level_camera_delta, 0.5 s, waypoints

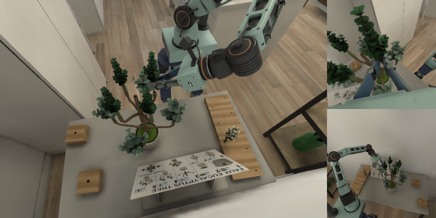R -42 407 346, -78 58 24, 30 1 96, 12. Base. Camera 843, -3 86 51, 100 3 0

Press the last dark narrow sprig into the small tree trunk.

R502515501500500500488 B500500500
